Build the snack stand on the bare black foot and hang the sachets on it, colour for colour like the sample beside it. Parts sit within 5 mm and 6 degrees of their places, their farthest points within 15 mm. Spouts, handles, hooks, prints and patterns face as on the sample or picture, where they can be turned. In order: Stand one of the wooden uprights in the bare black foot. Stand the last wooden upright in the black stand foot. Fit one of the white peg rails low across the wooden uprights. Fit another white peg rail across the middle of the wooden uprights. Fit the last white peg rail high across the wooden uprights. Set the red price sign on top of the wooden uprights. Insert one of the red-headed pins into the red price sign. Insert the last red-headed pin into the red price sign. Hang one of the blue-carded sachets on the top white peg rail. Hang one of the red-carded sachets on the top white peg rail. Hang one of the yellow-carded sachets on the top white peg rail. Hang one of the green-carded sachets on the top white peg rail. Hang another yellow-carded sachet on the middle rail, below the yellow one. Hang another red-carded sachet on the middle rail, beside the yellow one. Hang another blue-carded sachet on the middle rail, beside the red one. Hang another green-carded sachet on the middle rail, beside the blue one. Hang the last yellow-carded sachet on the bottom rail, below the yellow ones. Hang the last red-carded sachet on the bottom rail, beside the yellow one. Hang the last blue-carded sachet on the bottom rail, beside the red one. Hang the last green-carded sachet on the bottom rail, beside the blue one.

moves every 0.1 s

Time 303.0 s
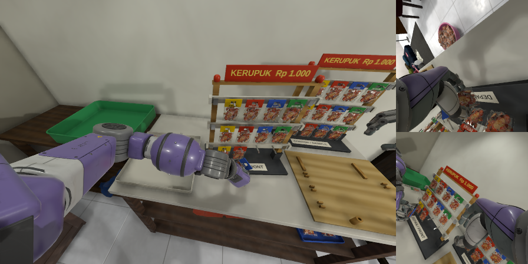C540 R616559315480591537455458579030t515524624i521569625m503569625r488570621e616551215 L543619333532545583437445554045t515484624i524423626m507423625r490459561e442567317 E529540

L531502499499477476500
L533502500499476475500
L533502502499476475500
L533502504499476476500
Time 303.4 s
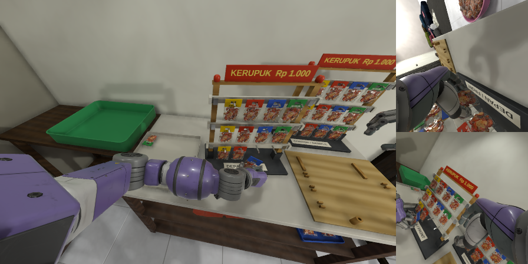C540 R616559315480591537455458579030t515524624i521569625m503569625r488570621e616551215 L556620334516539591407474527045t515483624i524423626m507423625r490459561e451585307 E529540

L531502507499476477500
L529501510499478479500e538524469
L520501513500486486500e527511482
L510501515501493493500e514502494
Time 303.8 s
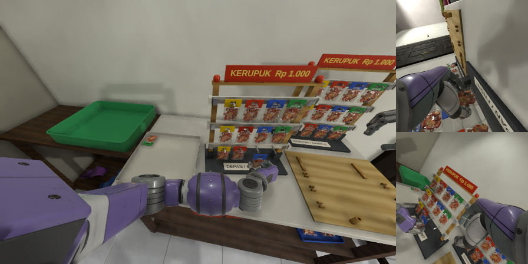C540 R616559315480591537455458579030t515524624i521569625m503569625r488570621e616551215 L565620340501539592400499502045t515483624i524423626m507423625r490459561e465595295 E529540

L503501511
L501500504
hold
hold
hold
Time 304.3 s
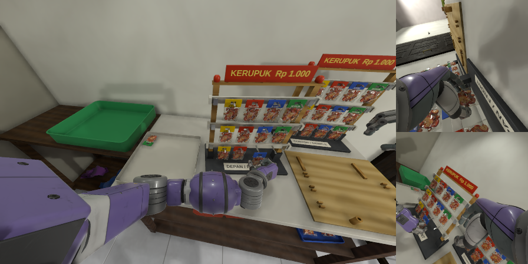C540 R616559315480591537455458579030t515524624i521569625m503569625r488570621e616551215 L566620342501538593400500501045t515483624i524423626m507423625r490459561e467595295 E529540

L500501505500500499500
L499502511
L499501514
L500500513
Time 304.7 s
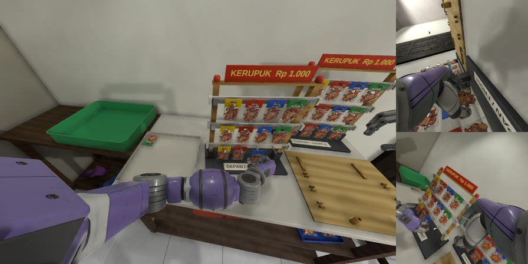C540 R616559315480591537455458579030t515524624i521569625m503569625r488570621e616551215 L566621346501538593400501501045t515483624i524423626m507423625r490459561e467595296 E529540

L500499512
L500500511
L501501510
L501503508
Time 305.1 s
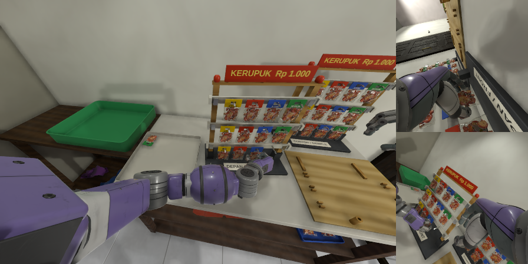C540 R616559315480591537455458579030t515524624i521569625m503569625r488570621e616551215 L566621351501538593400501500045t515483624i524423626m507423625r490459561e467593297 E529540

L501502504
hold
hold
hold
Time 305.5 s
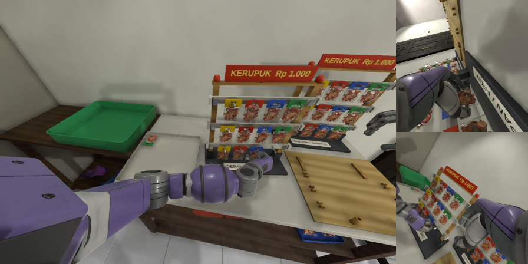C540 R616559315480591537455458579030t515524624i521569625m503569625r488570621e616551215 L566622351501538593400501501045t515483624i524423626m507423625r490459561e468593298 E529540

hold
L500500500
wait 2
L500501501
Lt500497500i500501500m500502500
Lt500499500i500501500m500501500
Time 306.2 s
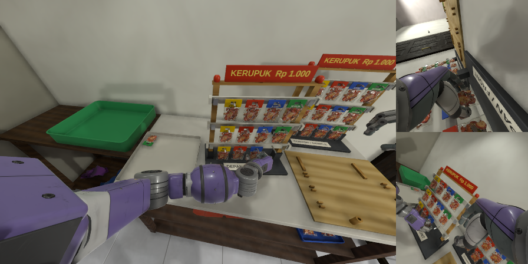C540 R616559315480591537455458579030t515524624i521569625m503569625r488570621e616551215 L566622351501538593400501501045t515483624i524423626m507423625r490459561e468593298 E529540

L501500500t500501500i500499500m500499500
Lt500502500i500498500m500498500
Lt500502500i500497500m500497500
Lt500503500i500497500m500497500
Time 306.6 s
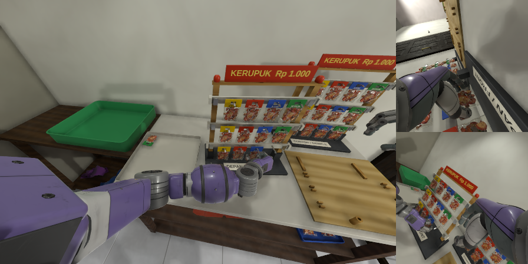C540 R616559315480591537455458579030t515524624i521569625m503569625r488570621e616551215 L566622351501538593400501501049t515486625i524422626m507421625r490459561e468593298 E529540

Lt500504500i500496500m500496500
Lt500503500m500498500
hold
hold
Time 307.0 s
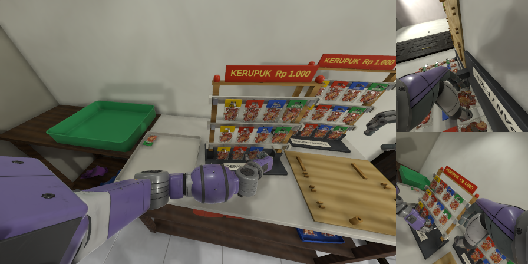C540 R616559315480591537455458579030t515524624i521569625m503569625r488570621e616551215 L566622351501538593400501501056t515489625i524418626m507418625r490459561e468593298 E529540

L500500495
L499499485
L497497472499499499500i500499500r500501502
L491496461499497497500r500501503
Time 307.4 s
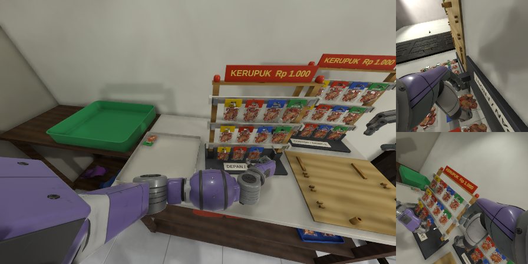C540 R616560315479591537455458579030t515524624i521569625m503569625r488570621e616551215 L565621343500539592400502500056t515489625i524417626m507418625r490459562e467595295 E529540

L480496462499492493500r500501504e485517480
L463497475498485486500e476518477
L450498489497479482500m499500500r500500502e469517474
L445498495496477480500e469515473
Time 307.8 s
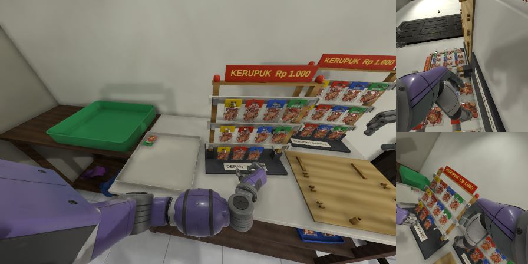C540 R616559315479591537455458579030t515524624i521569625m503569625r488570621e617551215 L548620333488544589405522476057t515489625i524417626m506418625r490460565e458603286 E529540

L445498497496477480500i500501500e471512474
L445498499497476480500e472509475
L445498504497476479500e475506478
L445498510496476479500e476504481
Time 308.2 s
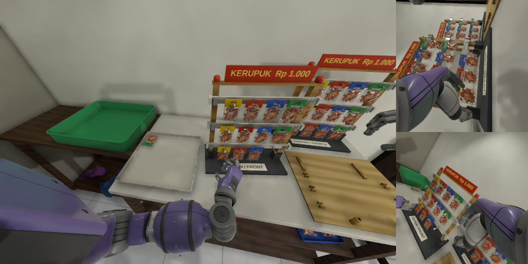C540 R616560315479591537455458579030t515524624i521569625m503569625r488570621e616551215 L524619333475555580430546446056t515489625i524418626m506418625r490460566e445606275 E529540

L446499515496476479500e479502485
L447499520496475479500e483500489
L448499524496475479500e486499492
L449499528496475479500e488498495
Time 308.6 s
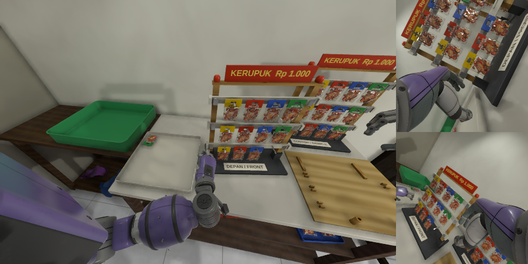C540 R616559315479591537455458579030t515524624i521569625m503569625r488570621e616551215 L501620340468569565470558424056t515489625i524418626m506418625r490460566e437607270 E529540

L449499530496476480500
L451499530496477480500
L450500531496477480500
L451500531496477480500e496498503
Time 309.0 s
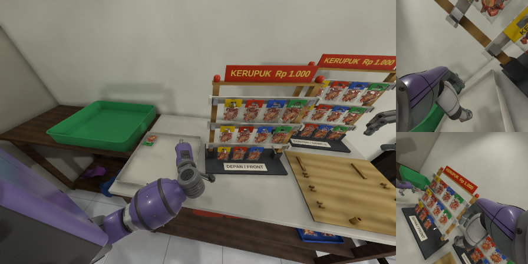C540 R616560315479591537455458579030t515524624i521569625m503569625r488570621e616551215 L480620352471581551514556418056t515489625i524418626m506418625r490460566e433606269 E529540

L452501531496477480500e498498507
L450500532497477480500e500498509
L451501531496477481500e503498510
L450501532496477480500e505497513
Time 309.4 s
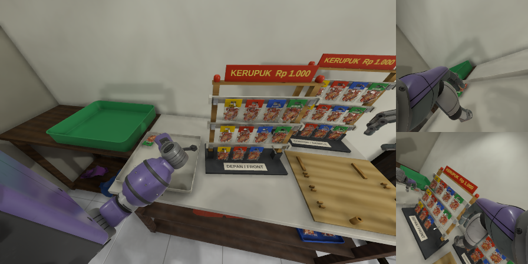C540 R616559315480591537455458579030t515524624i521569625m503569625r488570621e616551215 L459620365482591537556541428056t515489625i524418626m506418625r490460566e433605272 E529540

L452502531496478480500e506495516
L451502531496478480500e507494520
L451502531496478480500e507491524
L453502529497478481500e506489527
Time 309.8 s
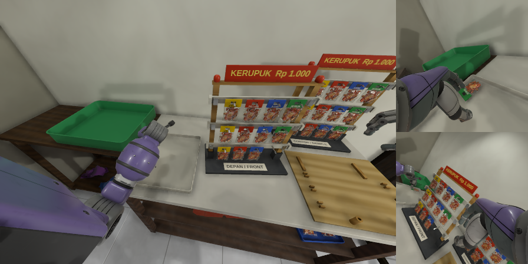C540 R616559315480591537455458579030t515524624i521569625m503569625r488570621e616551215 L439622377500596529585515450056t515489625i524418626m506418625r490460566e436602281 E529540

L460501524497481484500
L469501518498486488500
L481501511499492493500
L492500505
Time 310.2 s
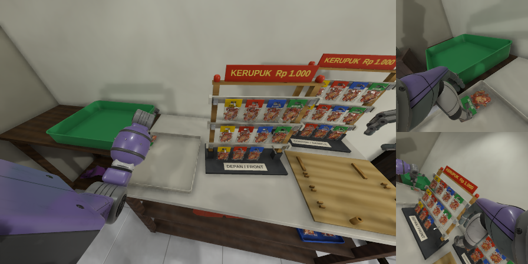C540 R616559315480591537455458579030t515524624i521569625m503569625r488570621e616551215 L428622384511596527594499466056t515489625i524418626m506418625r490460566e437597289 E529540

L498499501500499500500
hold
L501500500
hold
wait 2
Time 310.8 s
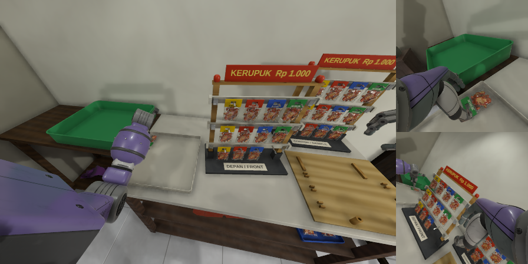C540 R616559315480591537455458579030t515524624i521569625m503569625r488570621e616551215 L428622384510596527594500466056t515489625i524418626m506418625r490460566e437597290 E529540

hold
L503505507500499501500
L505509514500497501500
L507514521500495500500
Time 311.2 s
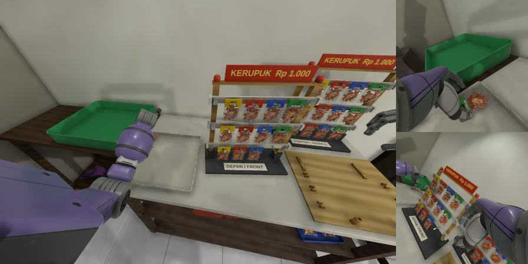C540 R616559315480591537455458579030t515524624i521569625m503569625r488570621e616551215 L429625388509596527595500469056t515489625i524418626m506418625r490460566e439596292 E529540

L508516524500495500500
L507516517500496500500
L506515508
L506512502
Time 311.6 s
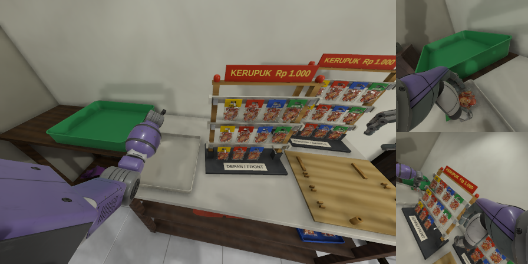C540 R616559315480591537455458579030t515524624i521569625m503569625r488570621e616551215 L432632394508596528596500474056t515489625i524418626m506418625r490460566e445592299 E529540

L507509499
L507508498
L507509497500500500500
hold
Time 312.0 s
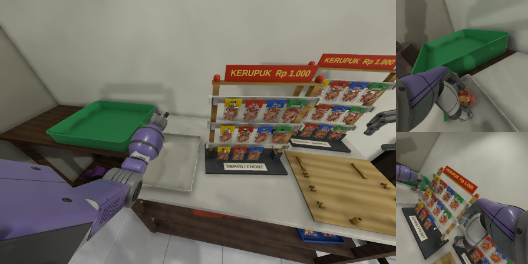C540 R616559315480591537455458579030t515524624i521569625m503569625r488570621e616551215 L435635393507596528596501474056t515489625i524418626m506417625r490460566e447593298 E529540

hold
L501501500
Lt500495500i500505500m500505500
hold
Li500505500m500505500
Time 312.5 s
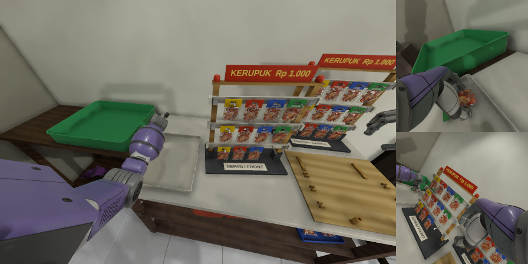C540 R616559315480591537455458579030t515524624i521569625m503569625r488570621e616551215 L435635393507596528596501474051t515487625i524421626m506420625r490460566e447593298 E529540

Lt500499500i500501500m500501500
Lt501496500i499502500r500500498
Lr500500497
Lt501495499i500503499m500502499
Lr500500497
Lm500503500r500499498
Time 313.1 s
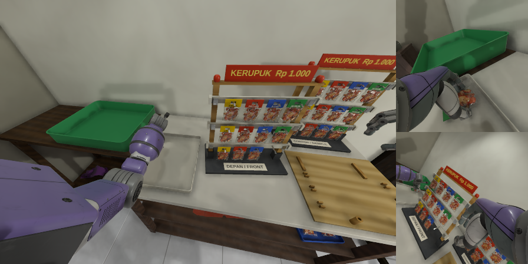C540 R616559315480591537455458579030t515524624i521569625m503569625r488570621e616551215 L435635393507596528596500473049t515485624i524422625m506421625r490460563e447593298 E529540

Lt500496500
hold
L500495500
L500485500
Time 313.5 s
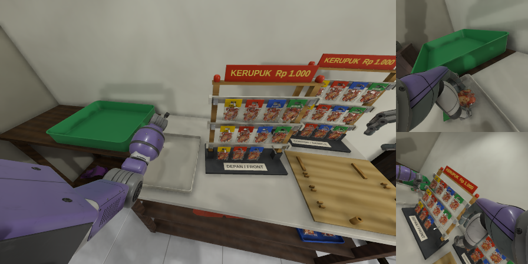C540 R616559315480591537455458579030t515524624i521569625m503569625r488570621e616551215 L435634393507596528596500473048t515485624i524422625m506422625r490459561e447593298 E529540

L505476495501502502500
L515472486501507507500
L527475477501512512500e494513481
L536482470502515515500
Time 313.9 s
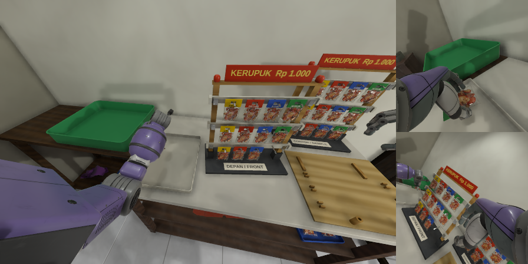C540 R616559315480591537455458579030t515524624i521569625m503569625r488570621e616551215 L441623388501596529593510464048t515485624i524422625m506422625r490459561e445597293 E529540

L540490466503517517500
L542493464503518518500t499496499i499503500r500500499
L543495464502519518500
L543497465502518518500e494508481
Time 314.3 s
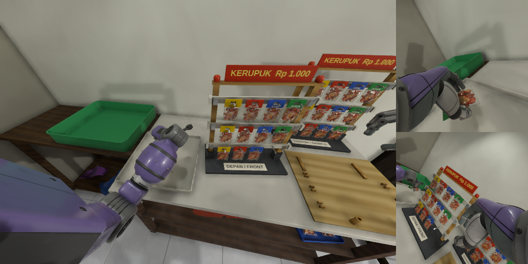C540 R616559315479591537455458579030t515524624i521569625m503569625r488570621e616551215 L458619374485593535575534443047t514485624i524423625m506422625r490459560e444603282 E529540

L544498464502519519500e494506484
L544498465503519519500e497505486
L545499466503519518500e500505488
L545500467502518518500e503504491
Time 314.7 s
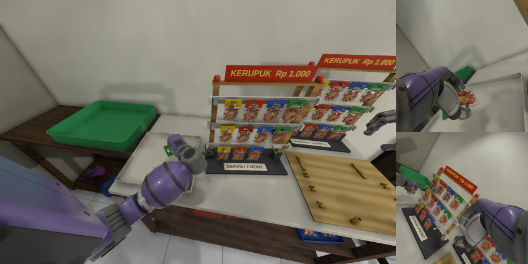C540 R616559315480591537455458579030t515524624i521569625m503569625r488570621e616551215 L477618359471585544545553428047t514485624i523423625m506422625r490459560e442606275 E529540

L544500468502518518500t501496500e505504493
L545500468503519519500e506503494
L546500468503519519500e508503496
L546501470502519519500e511502498
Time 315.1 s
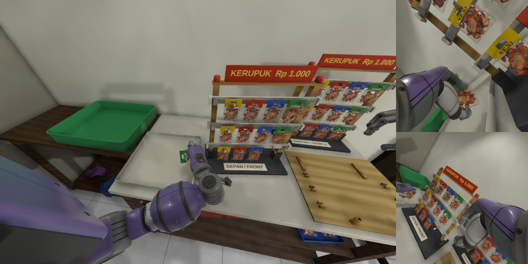C540 R616559315480591537455458579030t515524624i521569625m503569625r488570621e616551215 L496617346462573557507564423047t515484624i523423625m506422625r490459560e445607273 E529540

L546502472502519518500e512502499
L548502474503520519500e514501501
L549502477503520520500
L549503482502520520500
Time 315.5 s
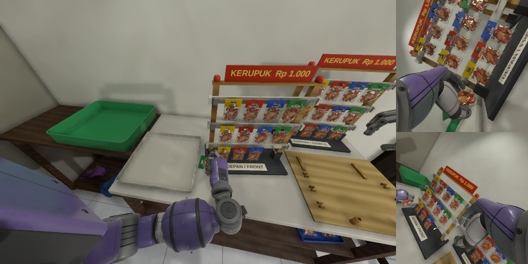C540 R616559315480591537455458579030t515524624i521569625m503569625r488570621e616551215 L516617336461559570467563429047t515484624i523423625m506422625r490459560e452608273 E529540

L552503485502521520500
L552503490503521520500e521496512
L552503495503521520500e522493515
L553503499502521520500e524492516
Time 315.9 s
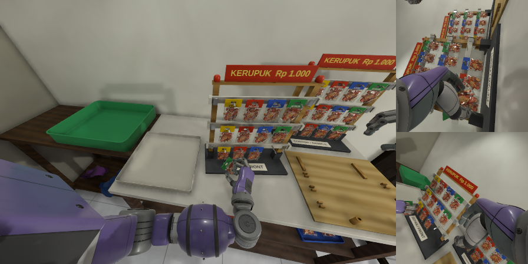C540 R616559315480591537455458579030t515524624i521569625m503569625r488570621e616551215 L539618331468545584431549447047t515484624i523423625m506422625r490459560e461606277 E529540

L552503502502520519500e524490516
L551504504502520519500
L552504506502520519500
L551504507501520518500
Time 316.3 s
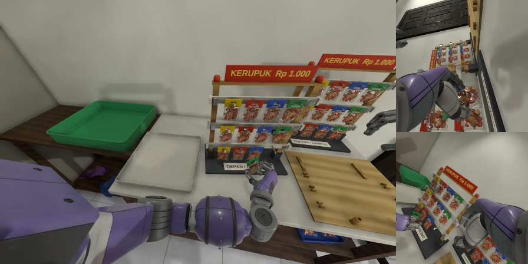C540 R616559315480591537455458579030t515524624i521569625m503569625r488570621e616551215 L562619333482534592408526472047t515484624i523423625m506422625r490459560e473602284 E529540

L551503510501519518500
L548503512502518518500
L536503514501514513500
L520502517499509507500e513484514
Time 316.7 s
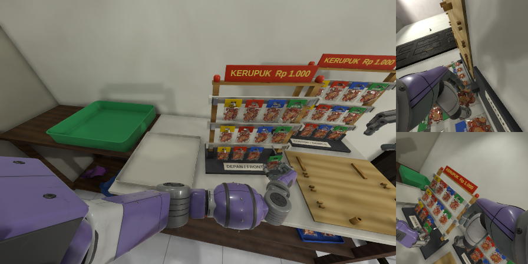C540 R616559315480591537455458579030t515524624i521569625m503569625r488570621e616551215 L582620338498528596400502497047t515484624i523423625m506422625r490459560e485594289 E529540

L508501515499504503500
L501501509
hold
hold
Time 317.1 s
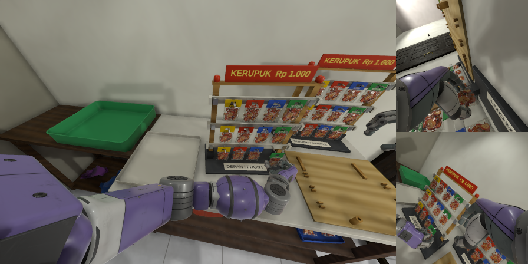C540 R616560315480591537455458579030t515524624i521569625m503569625r488570621e616551215 L584621342500529596400500500047t515484624i523423625m506422625r490459560e486592292 E529540

hold
L500501506500501499500
L500502512500501498500
L500501514
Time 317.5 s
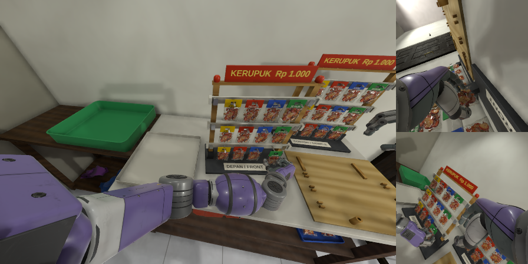C540 R616560315480591537455458579030t515524624i521569625m503569625r488570621e616551215 L584621345502529596400501501047t515484624i523423625m506422625r490459560e486591292 E529540

L500500512
L500499511
L500500511
L501501510
